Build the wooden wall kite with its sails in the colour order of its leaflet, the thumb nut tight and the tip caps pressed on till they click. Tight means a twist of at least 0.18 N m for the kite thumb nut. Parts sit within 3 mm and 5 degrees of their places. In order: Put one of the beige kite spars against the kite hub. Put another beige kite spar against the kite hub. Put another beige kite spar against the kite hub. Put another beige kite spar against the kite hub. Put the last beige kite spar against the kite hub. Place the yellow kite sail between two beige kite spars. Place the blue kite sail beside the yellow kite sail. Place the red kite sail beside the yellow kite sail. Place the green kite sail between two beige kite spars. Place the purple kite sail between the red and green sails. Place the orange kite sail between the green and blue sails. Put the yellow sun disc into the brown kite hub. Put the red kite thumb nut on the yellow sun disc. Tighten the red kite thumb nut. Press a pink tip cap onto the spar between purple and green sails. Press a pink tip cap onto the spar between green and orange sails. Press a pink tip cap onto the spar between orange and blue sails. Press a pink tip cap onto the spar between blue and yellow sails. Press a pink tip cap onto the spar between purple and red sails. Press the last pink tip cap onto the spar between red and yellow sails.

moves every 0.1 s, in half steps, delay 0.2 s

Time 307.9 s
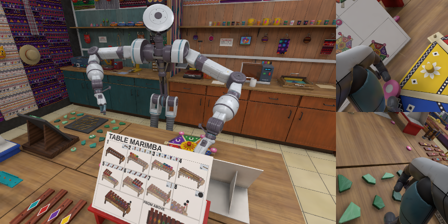C525 R365650578500600500536500407032t524522636i524594637m509554593e319544696 L546674454500600500565500576022t524471633i525413635m508444579e625574558

L444446512m500500507
L406456520i499496503m500500507
L382480528m500500507
L376494528m500501506
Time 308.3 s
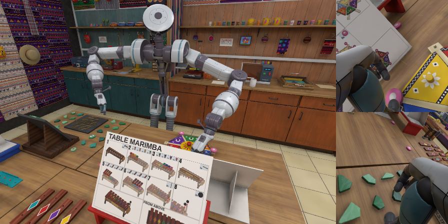C525 R365650578500600500536500407032t524522636i524594637m509554593e319543696 L538664455500600500565500576032t523478636i524406638m508445584e625573556

L376500526m500501505
L376500526498500500500
L376500528m500500502e440552468
L374500528e434552466
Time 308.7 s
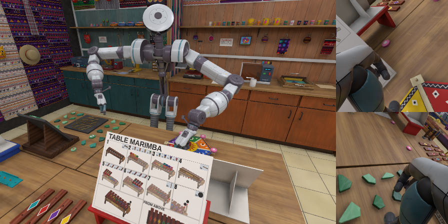C525 R365650578500600500536500407032t524522636i524594637m509554593e319543696 L513662461500600501565500576032t523478637i524405638m508446592e615583551

L374500519e424554464
L372504513e414556464
L372500501
L374502494
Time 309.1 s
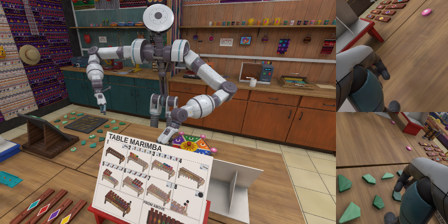C525 R365650578500600500536500407032t524522636i524594637m509554593e319543696 L486662466500600500565500576032t523478637i524405638m508445593e600595543

L376504486
L376502480
L374500476e384524462
L374500474e382516464
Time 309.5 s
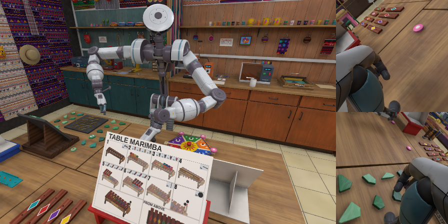C525 R365650578500600500536500407032t524522636i524594637m509554593e319544696 L460662464500600500565500576032t523478637i524405638m508445593e577604535

L376500472e380512468
L376502474e378508474
L376500474e376502478
L378500472e376494482
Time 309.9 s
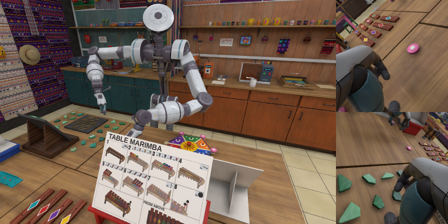C525 R365650578500600500536500407032t524522636i524594637m509554593e319544696 L433662459500600501566499576032t523478637i524405638m508445593e551606528

L384508474
L394514476
L426522484
L460528490
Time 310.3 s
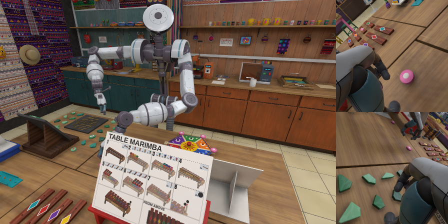C525 R365650578500600500536500407032t524522636i524594637m509554593e319544696 L408663454500600501566499575032t523478637i524405638m508445593e525604525

L488522494
hold
hold
hold
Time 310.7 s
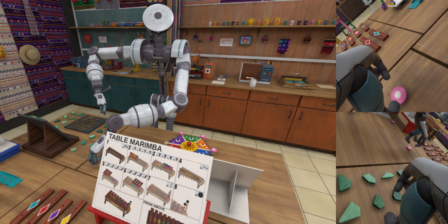C525 R365650578500600500536500407032t524522636i524594637m509554593e319543696 L400667452500600500566500576032t523478637i524405638m508445593e518605526

hold
hold
L500512500
L500526502
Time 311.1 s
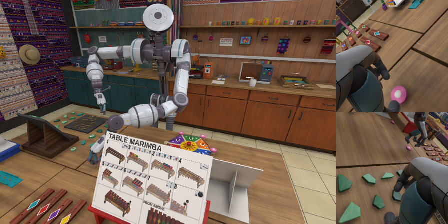C525 R365650578500600500536500407032t524522636i524594637m509554593e319543696 L400667452500600500566500576032t523478637i524405638m508445593e519605526

L500538502
L500540500
L500534500
L500524502
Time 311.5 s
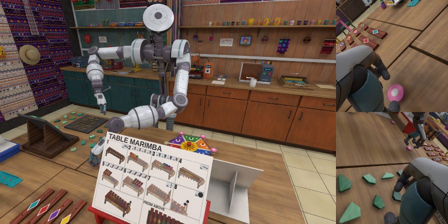C525 R365650578500600500536500407032t524522636i524594637m509554593e319543696 L400673452500600500566500576032t523478637i524405638m508445593e517607528

hold
L500504502
hold
L500504500
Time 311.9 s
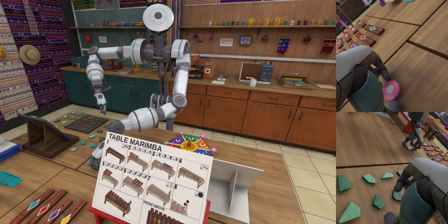C525 R365650578500600500536500407032t524522636i524594637m509554593e319543696 L400676452500600500565500576032t523478637i524406638m508445593e516608529

Lt501498497i501502497
L500502500t501495496i501505497
L500500500i501505498
Lt500497499i500504500
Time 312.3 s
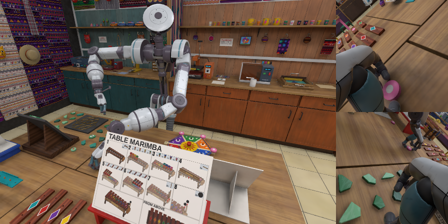C525 R365650578500600500536500407032t524522636i524594637m509554593e319544696 L400677452500600500565500576030t524477635i524407636m508445593e516608529

Lt500498500i501505500
Li501505500
Lt500495500i501505500
Lt500498499i500502499
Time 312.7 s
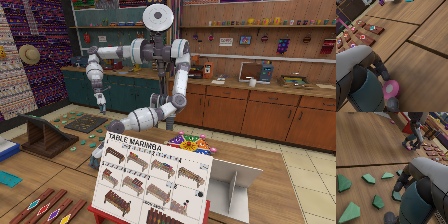C525 R365650578500600500536500407032t524522636i524594637m509554593e319543696 L400677452500600500565500576023t524473633i525413635m508445593e516608529

Lt501492498i501508497m500500497
L500500500t501486496i502513494m500501496
Lt502484495i503515493
Lt502483495i503516494m500500496
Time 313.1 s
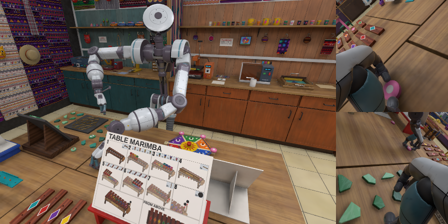C525 R365650578500600500536500407032t524522636i524594637m509554593e319543696 L400676452500600500566500576020t524471633i526416635m508446590e516608529

Lm500500496
Lt501483494m500500496
L500498500m500500496
L502472502500502500500e512488488
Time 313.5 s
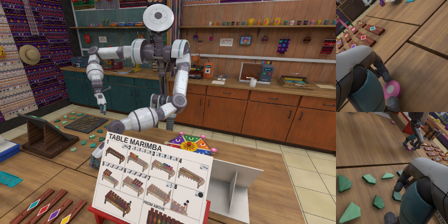C525 R365650578500600500536500407032t524522636i524594637m509554593e319544696 L400676452500600500565500576019t524470634i526416635m508446586e516608529

L510444506500508500500m500500496
L544430524500528500500
L582444546502550500500m500499497
L606462560504564500500
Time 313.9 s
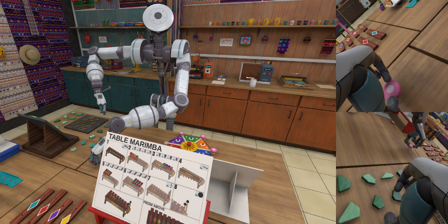C525 R365650578500600500536500407032t524522636i524594637m509554593e319543696 L403667454500600499572501569019t524470634i526415635m509446581e524605526

L612478564504572500500
L614494566504574500500
L614500566506574500500
L612500566506572500500
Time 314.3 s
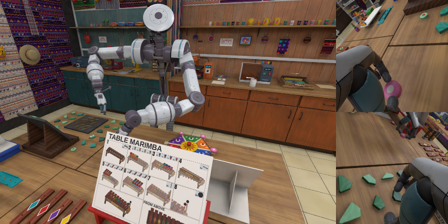C525 R365650578500600500536500407032t524522636i524594637m509554593e319543696 L426662467500600498596500528019t524470634i526415635m509445579e552601525

L612498566506572500500
L614500566506574498500
L614500564506574498500e564478510
L614500564506572498500e558476510
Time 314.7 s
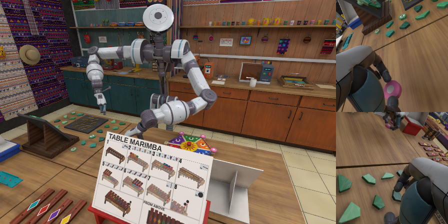C525 R365650578500600500536500407032t524522636i524594637m509554593e319543696 L449662481500600498597500476019t524470634i526415635m509445579e571598528

L612500566506572498500e554478512
L612498566504574498500e548478512
L612504568504574498500e546480512
L608512564504570496500e542482514
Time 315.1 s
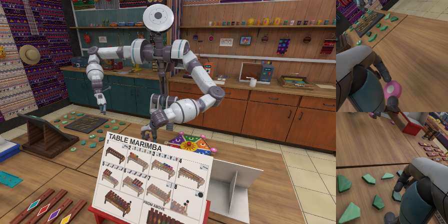C525 R365650578500600500536500407032t524522636i524594637m509554593e319543696 L473662495499600498572500431019t524470634i526415635m509445579e584593531

L600520558504564496500e534486514
L568530538504544496500e518496510
L536536520504522496500
L512528508502508498500
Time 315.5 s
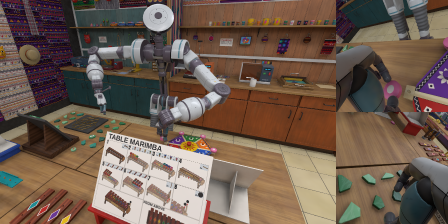C525 R365650578500600500536500407032t524522636i524594637m509554593e319543696 L492665507499600499536499407019t524470634i526415635m509445579e592590535

hold
hold
L500500502502500498500
hold
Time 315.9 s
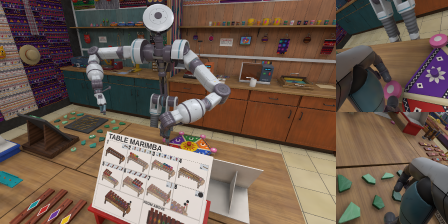C525 R365650578500600500536500407032t524522636i524594637m509554593e319543696 L494669508500600500533500406019t524470634i526415635m509445579e592591535

hold
L504506496
L508510494
L506512496
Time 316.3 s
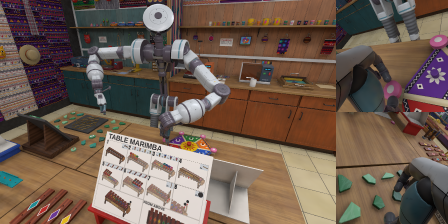C525 R365650578500600500536500407032t524522636i524594637m509554593e319543696 L494669507500600500533500406019t524470634i526415635m509445579e591591535

L502510500
L500508500
L500508500
hold
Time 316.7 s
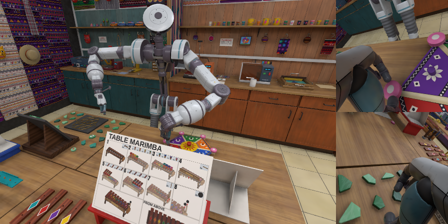C525 R365650578500600500536500407032t524522636i524594637m509554593e319544696 L495672507500600500533500406019t524470634i526415635m509445579e591592535

hold
hold
hold
L500506500
L500512500
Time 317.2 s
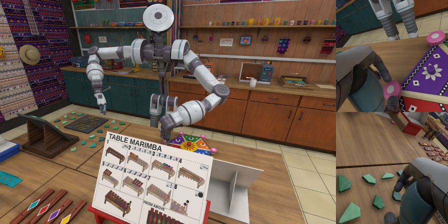C525 R365650578500600500536500407032t524522636i524594637m509554593e319543696 L495672507500600500533500406019t524470634i526415635m509445579e591592535

L500516500
L500520500
L500524500
L500526500
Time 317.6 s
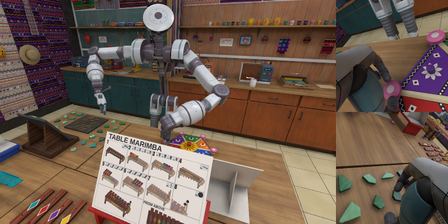C525 R365650578500600500536500407032t524522636i524594637m509554593e319544696 L495673507500600500533500406019t525470633i526415635m509445579e590593535

L500528500
hold
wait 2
L500514502t501488497i502513497m500499499
L500506502t500496499i500505499m500500499
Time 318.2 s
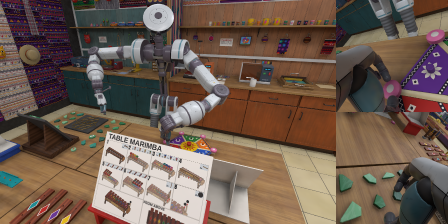C525 R365650579500600500536500407032t524522636i524594637m509554593e319544696 L495673507500600500533500406020t525470633i526414634m509445579e590593535

L500504500t500500499i500499500m500501500
Lt500501500m500501501
L500502500i500499500
L500496500t500502500i500499500
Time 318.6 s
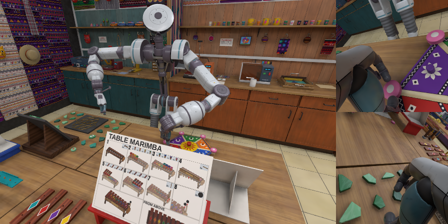C525 R365650578500600500536500407032t524522636i524594637m509554593e319543696 L495673507500600500533500406020t525470632i526414634m509445579e591593535

L498474494500494500500t500504500i499496500
L496452486500484500500t499507503i498493504m500500504
L494452466498462500500t499506504m500500507e522476500
L490468452500442500500t499503503i499496503m500501509e526480506
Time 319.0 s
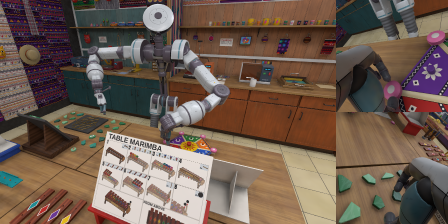C525 R365650578500600500536500407032t524522636i524594637m509554593e319543696 L494670506500600500536500407025t525474633i526411634m509445580e592591535

L488482442500432502500m500500507
L488490438500430502500i500499501m500500506
L488496440500430502500
L488498440498430502500
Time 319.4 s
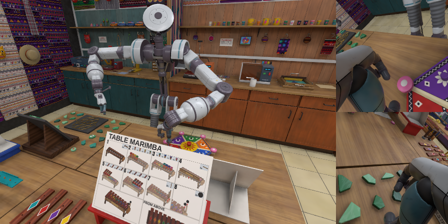C525 R365650578500600500536500407032t524522636i524594637m509554593e319543696 L492663496501600500570500429031t524478636i524406638m508446590e597588537

L488500440496428500500
L488502442498428502500e520492512
L486502442498430502500
L488502438496430502500
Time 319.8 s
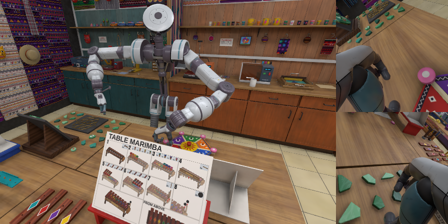C525 R365650578500600500536500407032t524522636i524594637m509554593e319543696 L489662483501600501596499473032t524478636i524406638m508446592e600588539

L486504440496430500500
L486502440496428500500
L486500440496428502500
L488502440496430502500
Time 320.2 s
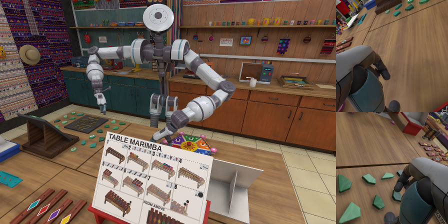C525 R365650578500600500536500407032t524522636i524594637m509554593e319544696 L487662470501600502597499523032t524478636i524406638m508446592e601588540

L488502440496430500500
L486502440496430498500
L486502440496428498500
L484502440496428498500
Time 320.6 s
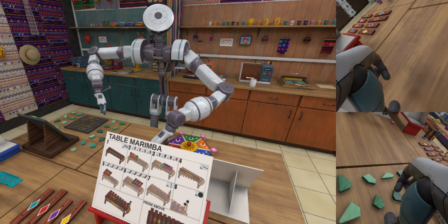C525 R365650578500600500536500407032t524522636i524594637m509554593e319544696 L484662456500600502569499572032t524478636i524406638m508446592e596593539

L484502440496430498500
L486502440496430498500e426538482
L486502440496428498500e416534478
L486502440496428496500e406530476
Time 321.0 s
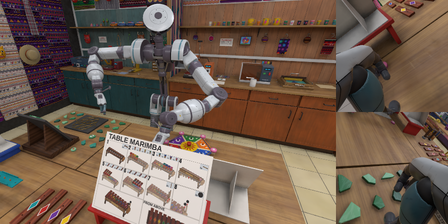C525 R365650578500600500536500407032t524522636i524594637m509554593e319544696 L481662445499600502531499595032t524478636i524406638m508446592e582601536

L484502440496430496500e394524474
L486502442498430496500e386516472
L484506442498430496500e378508470
L484508442498430496500e372498467
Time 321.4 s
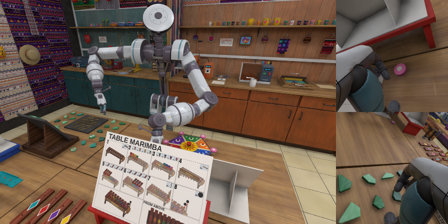C525 R365650578500600500536500407032t524522636i524594637m509554593e319544696 L478662432498600501481499598032t524478636i524406638m508446592e562606531

L486510444498432496500
L488510448498438496500
L490520464498454496500
L492524480498472496500
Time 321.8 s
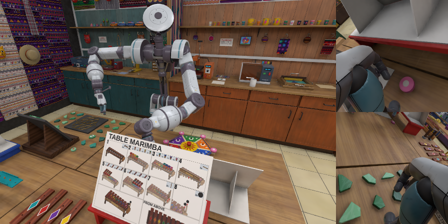C525 R365650578500600500536500407032t524522636i524594637m509554593e319544696 L476664420498600501436498577032t524478636i524406638m508446592e536604525

L498520494498488496500
L500506498498496496500
hold
hold
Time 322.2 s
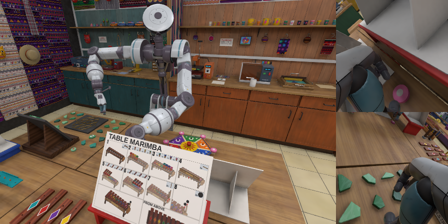C525 R365650578500600500536500407032t524522636i524594637m509554593e319543696 L475667416499600500423499564032t524478636i524406638m508446592e527602524

hold
hold
L500502500
L500502500
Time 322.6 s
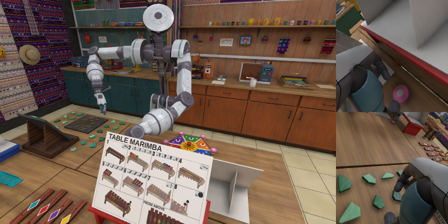C525 R365650578500600500536500407032t524522636i524594637m509554593e319543696 L474667416500600500423500564032t524478636i524406638m508446592e526602524

hold
hold
L498514496
L496528492
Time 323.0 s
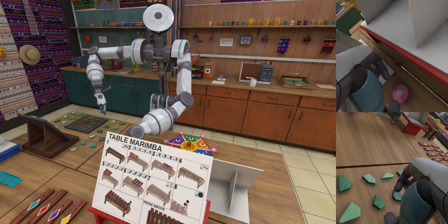C525 R365650578500600500536500407032t524522636i524594637m509554593e319543696 L474667416500600500423500564032t524478636i524406638m508446592e526602524

L496540494
L498540498
L500534500
L502522500
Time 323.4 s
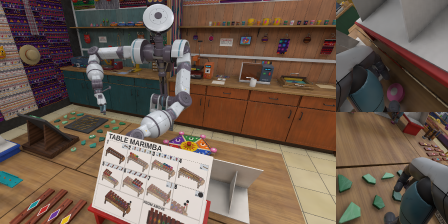C525 R365650578500600500536500407032t524522636i524594637m509554593e319543696 L474675415500600500423500564032t524478636i524406638m508446592e522602524

L500508500
hold
Li499499500
hold
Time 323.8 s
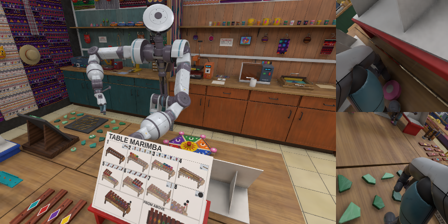C525 R365650578500600500536500407032t524522636i524594637m509554593e319543696 L474677415500600500423500564032t524478636i524406638m508446592e521603525

Lt500498497i500502497
Lt501495497i501505497
L500500500i501505498
Lt500496499i500504500
Li501505500
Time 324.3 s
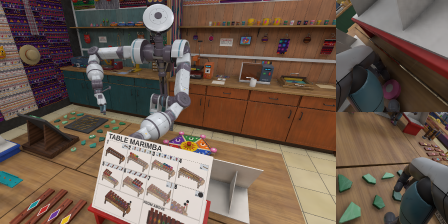C525 R365650578500600500536500407032t524522636i524594637m509554593e319543696 L474678415500600500423500564027t524475634i525409635m508446592e521603525

Li501505500
Lt500496500i500505500
Lt500498499i500502499
Lt501491498i501508497m500500497
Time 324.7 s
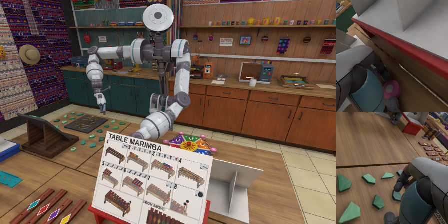C525 R365650578500600500536500407032t524522636i524594637m509554593e319543696 L474677415500600500423500564022t524473633i525414635m508446592e521603525

Lt502486496i503513494m500501496
Lt502485495i503515494m500500496
Lt502483495i503516494m500500496
Lm500500496
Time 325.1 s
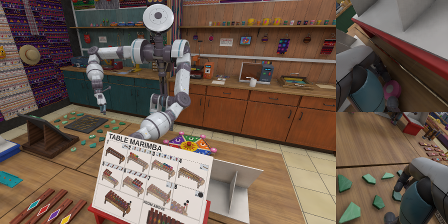C525 R365650578500600500536500407032t524522636i524594637m509554593e319543696 L474677415500600500423500564019t524471633i526415635m509446589e521603525

Lt501483494m500500496
L500498500m500500496
L500472502
L498444506500506500500m500500496e538494494
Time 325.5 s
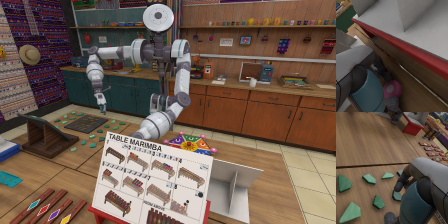C525 R365650578500600500536500407032t524522636i524594637m509554593e319544696 L474677415500600500423500564019t524470634i526415635m509446584e521603525

L492430526500524502500
L488438554502542500500
L484460576502556500500m500498498
L478478584502564502500
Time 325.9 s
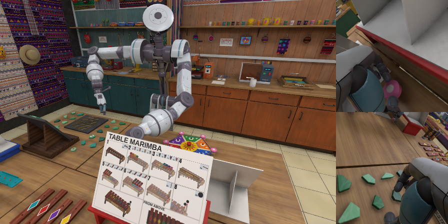C525 R365650578500600500536500407032t524522636i524594637m509554593e319544696 L472666418500600499431500572018t524470634i526415635m509446580e535605526

L476496590502570502500e612516530
L476502590502572500500e606506526
L482500588504570502500e600496524
L488502584504570502500
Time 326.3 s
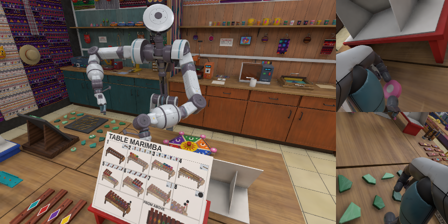C525 R365650578500600500536500407032t524522636i524594637m509554593e319543696 L468662436501600499471501596019t524470634i526415636m509444578e557609532

L504500572504570502500
L520502564504572502500
L542500548504572502500
L560500536504572504500e606438516
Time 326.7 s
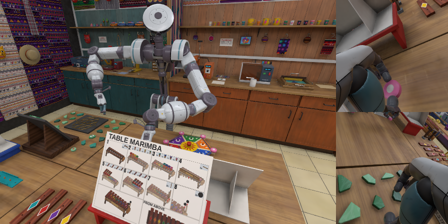C525 R365650578500600500536500407032t524522636i524594637m509554593e319543696 L467662453502600499521501598019t524470633i526415636m509444578e577605536

L578502526504570504500e604426514
L588500520504570502500e594416510
L588502514504566502500e576420506
L580498508504560504500
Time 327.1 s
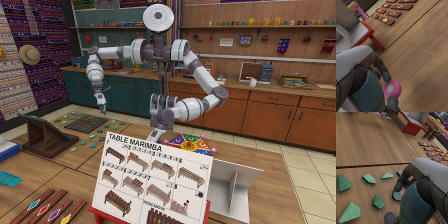C525 R365650578500600500536500407032t524522636i524594637m509554593e319543696 L480662461502600499567500574019t524470633i526415636m509444578e597591539

L576504510506558502500
L576510510504558502500
L570518510504554502500
L550532508504538502500
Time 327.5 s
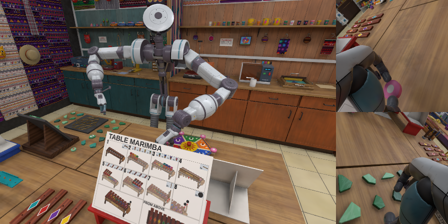C525 R365650578500600500536500407032t524522636i524594637m509554593e319543696 L496663464501600499592499538019t524470634i526415636m509444578e607581541

L526540504502520502500
L508530500
hold
L500498498502500498500
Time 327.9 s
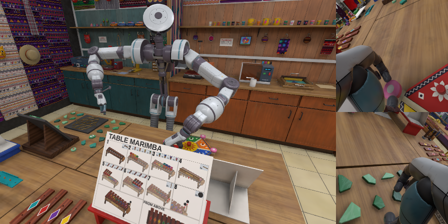C525 R365650578500600500536500407032t524522636i524594637m509554593e319544696 L505669465500600500599500516019t524470634i526415636m509444578e607583543

hold
hold
hold
hold
